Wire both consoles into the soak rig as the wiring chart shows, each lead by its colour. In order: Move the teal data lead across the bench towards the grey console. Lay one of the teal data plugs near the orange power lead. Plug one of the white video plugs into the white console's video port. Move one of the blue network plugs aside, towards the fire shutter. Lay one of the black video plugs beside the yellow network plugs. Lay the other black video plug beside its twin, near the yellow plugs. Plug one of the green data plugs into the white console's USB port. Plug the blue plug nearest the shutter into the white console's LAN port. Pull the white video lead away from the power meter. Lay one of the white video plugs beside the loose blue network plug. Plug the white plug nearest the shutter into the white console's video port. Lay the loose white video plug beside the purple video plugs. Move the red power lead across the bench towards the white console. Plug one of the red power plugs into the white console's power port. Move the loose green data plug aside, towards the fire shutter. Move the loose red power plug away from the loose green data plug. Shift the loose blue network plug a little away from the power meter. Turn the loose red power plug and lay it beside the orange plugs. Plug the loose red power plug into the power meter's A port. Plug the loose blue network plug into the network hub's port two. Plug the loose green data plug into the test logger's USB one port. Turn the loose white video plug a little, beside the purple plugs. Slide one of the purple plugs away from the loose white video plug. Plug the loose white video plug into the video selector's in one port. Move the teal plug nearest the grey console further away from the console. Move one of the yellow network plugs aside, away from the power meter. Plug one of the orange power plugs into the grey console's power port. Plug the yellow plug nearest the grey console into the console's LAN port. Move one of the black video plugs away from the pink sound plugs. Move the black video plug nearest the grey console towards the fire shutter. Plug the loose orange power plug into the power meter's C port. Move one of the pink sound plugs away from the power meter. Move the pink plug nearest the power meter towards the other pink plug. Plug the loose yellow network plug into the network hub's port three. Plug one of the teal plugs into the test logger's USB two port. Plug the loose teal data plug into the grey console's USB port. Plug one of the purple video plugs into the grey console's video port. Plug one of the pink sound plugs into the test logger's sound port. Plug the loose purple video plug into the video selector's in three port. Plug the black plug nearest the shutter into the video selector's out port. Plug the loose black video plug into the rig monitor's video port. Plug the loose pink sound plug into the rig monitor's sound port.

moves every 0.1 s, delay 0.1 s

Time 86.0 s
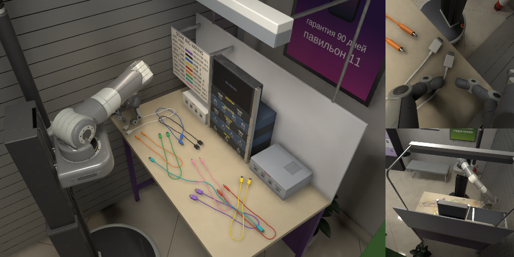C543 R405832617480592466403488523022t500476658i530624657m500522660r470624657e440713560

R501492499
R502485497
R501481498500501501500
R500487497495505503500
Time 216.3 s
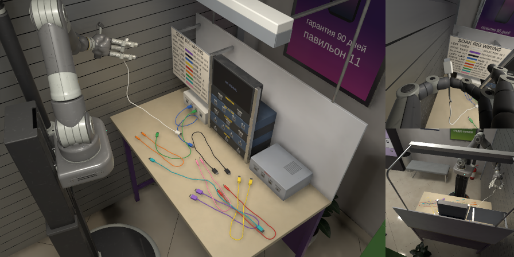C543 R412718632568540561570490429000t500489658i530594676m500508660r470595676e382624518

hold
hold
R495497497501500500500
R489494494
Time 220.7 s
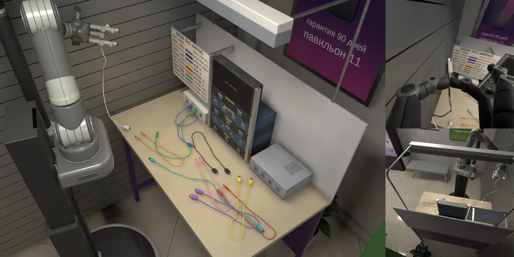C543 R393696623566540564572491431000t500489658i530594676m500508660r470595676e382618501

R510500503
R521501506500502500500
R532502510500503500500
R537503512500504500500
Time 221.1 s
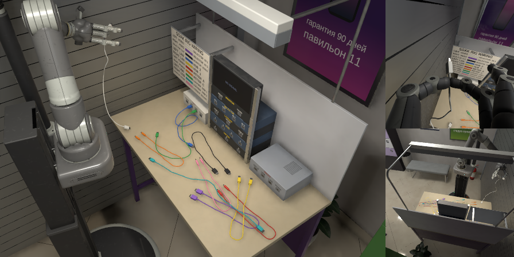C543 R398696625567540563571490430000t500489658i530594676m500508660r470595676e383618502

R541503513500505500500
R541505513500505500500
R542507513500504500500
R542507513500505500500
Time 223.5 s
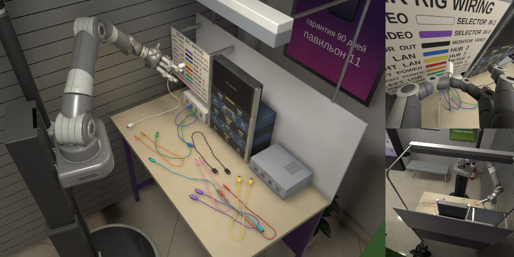C543 R477755638586552504512488402000t500489658i530594676m500508660r470595676e399660558

hold
hold
hold
hold
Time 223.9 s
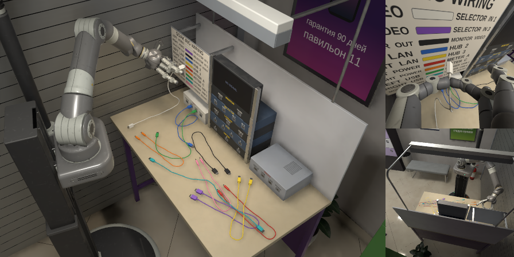C543 R477756637585552503511487401000t500489658i530594676m500508660r470595676e399661558

R500500499
hold
hold
hold
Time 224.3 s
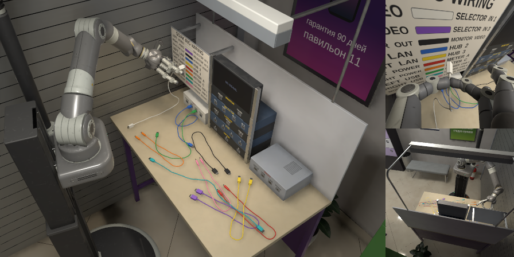C543 R477756637585552503511487401000t500489658i530594676m500508660r470595676e399661558

hold
hold
hold
hold
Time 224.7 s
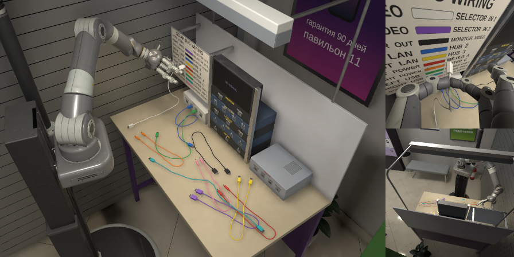C543 R477756637585552503511487401000t500489658i530594676m500508660r470595676e399661558

hold
R501506494500504502500
R501513487500508503500
R502519482500512504500
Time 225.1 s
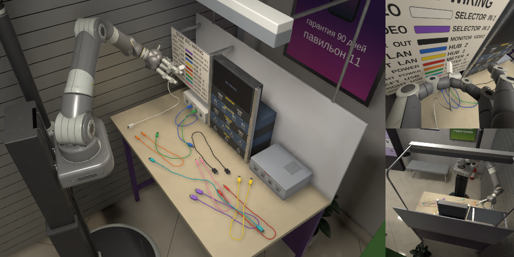C543 R477757636585553501509487401000t500489658i530594676m500508660r470595676e400661559

R502523478499514506500
R502524477499515507500
R501525476499515507500
R501525476499515506500e517514505
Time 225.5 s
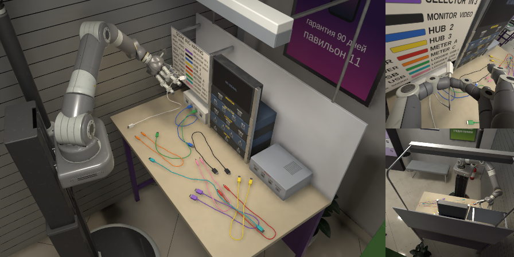C543 R477767627579559484490487401000t500489658i530594676m500508660r470595676e403666561

R500526476500516506500e525514502
R501525476500516507500e531514500
R501525475500515507500e533513497
R500525475501515507500e535512495
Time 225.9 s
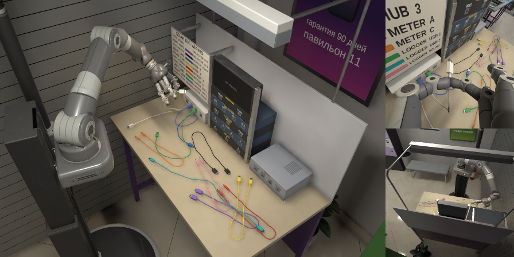C543 R477779616567566467469484406000t500489658i530594676m500508660r470595676e413672562

R499525476501515508500e535513494
R499525476501514509500e536513492
R499526475500513510500e537514489
R498525475499512510500e538516487
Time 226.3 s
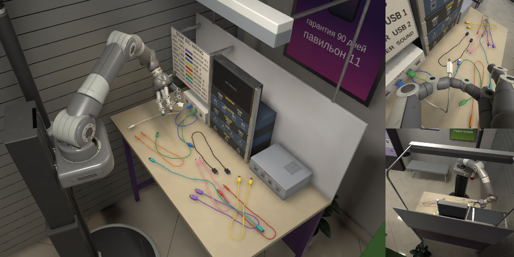C543 R476790605550574455451481415000t500489658i530594676m500508660r470595676e428678559

R497525476499511511500e538518485
R496526476499510511500e537520484
R496526476499510511500e537523482
R496526476499510511500e535524481
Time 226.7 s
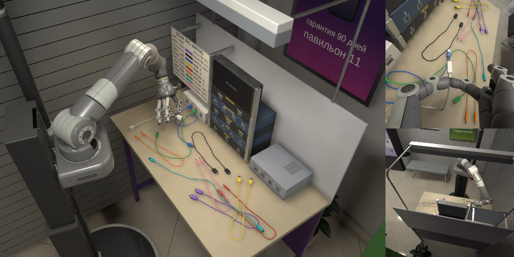C543 R474802594529579447441471425000t500489658i530594676m500508660r470595676e445686553

R496526476499510511500e535527478
R495527477499510510500e531528478
R495527477500510508500e524523481
R495526478501510507500e523522480
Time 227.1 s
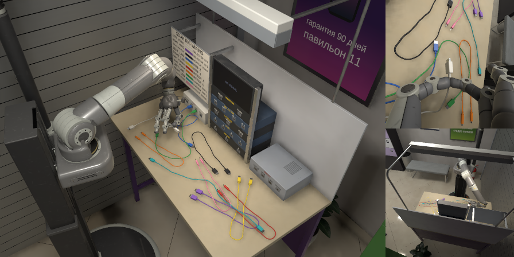C543 R472813583508582443436460435000t500489658i530594676m500508660r470595676e460697544

R496524480501510506500e521519478
R499520484502508505500e516515483
R499515489502506503500
R499508494
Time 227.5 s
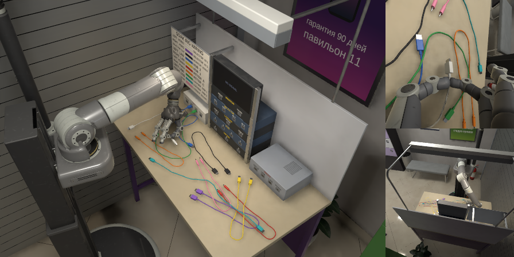C543 R470824575492583444431455443000t500489658i530594676m500508660r470595676e468706536

R500502498501501500500
hold
hold
hold
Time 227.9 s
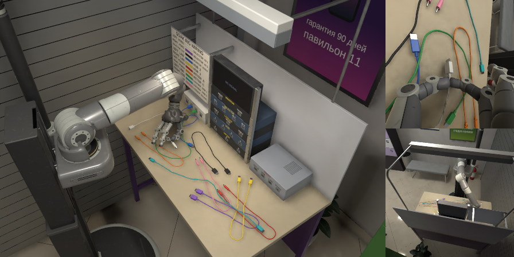C543 R470826573490583446429456445000t500489658i530594676m500508660r470595676e469706534

R497499507500501495500
R494499513499503490500
R493501512499503487500
R494503509500502487500
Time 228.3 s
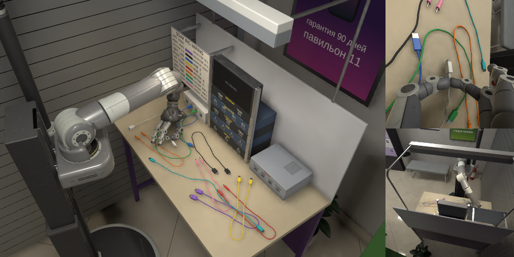C543 R469826576495584445425461447000t500489658i530594676m500508660r470595676e467705538

R496503506500502487500
R497502506500502488500
R497502504500501493500
hold
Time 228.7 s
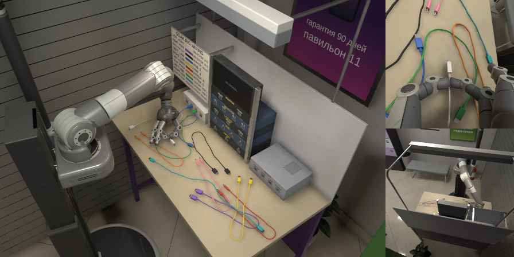C543 R467827579509583445417476450000t500489658i530594676m500508660r470595676e460703545

hold
hold
Rm500487492
Rt500505496i500506498m500492494r500505498
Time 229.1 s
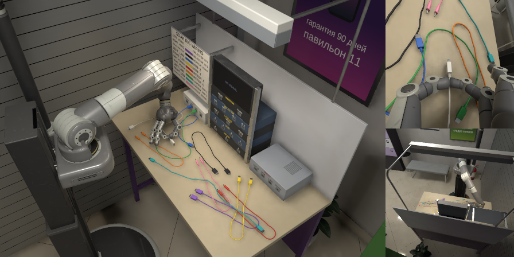C543 R467828580511583445416477450000t500489658i530594676m500508660r470595676e459703546

Rt500495499i500515492m500503498r500516492
Rt500488500i500521488m500513500r500522487
Rt500486501m500515501
Ri500515489r500514489
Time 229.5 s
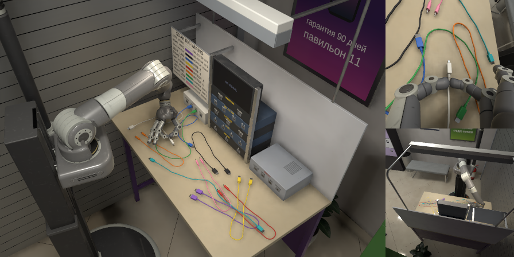C543 R467828580511583445416477450003t500485657i530608669m500511658r470609669e459703545

Ri500511491m500505500r500510492
Rt500498500m500501500
hold
Ri500501499
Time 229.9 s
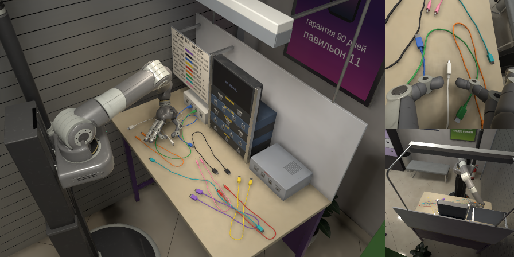C543 R467828580511583445416477450024t500475658i530624658m500523660r470624657e459703545

hold
R500499500
hold
R500495500
R500490500500500499500
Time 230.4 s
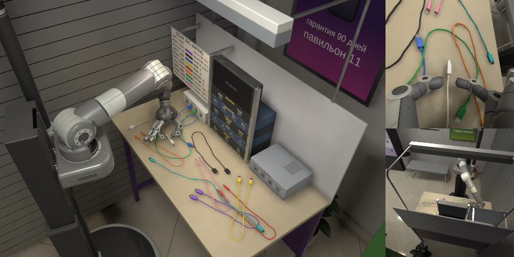C543 R467827580511583445416477450024t500475658i530625657m500523660r470625657e459703545

R500492498496502495500
R500497497492504491500
R499500497490505489500
R501500497489506488500e481520516
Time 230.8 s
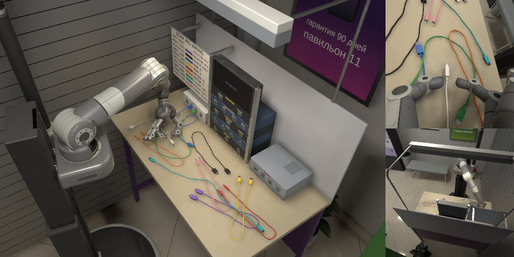C543 R467824579516577438413482455024t500475658i530625657m500523660r470625657e455702549

R502502495492504492500e491520508
R504505493497501497500e504510499
R503504494e505505497
R501501498e502502499
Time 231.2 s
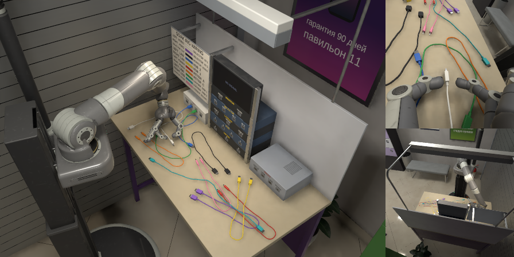C543 R468825576519569431409486461024t500475658i530625657m500523660r470625657e452709553

hold
hold
R503504497
R505506495500499499500
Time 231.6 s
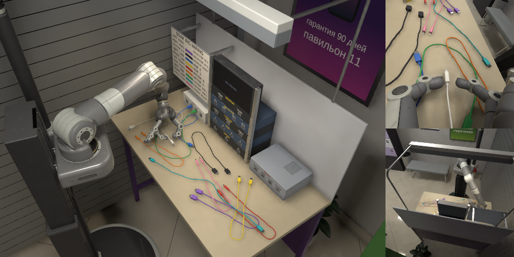C543 R468826576520570431409486460024t500475658i530625657m500523660r470625657e452709552

R503505496
R498502498
R495500497
R493499495
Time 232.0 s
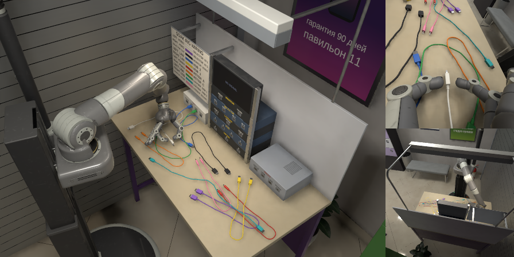C543 R468828574521569431409487460024t500475658i530625657m500523660r470625657e453710552

R491499494
R491500494
R494500496
R497499498
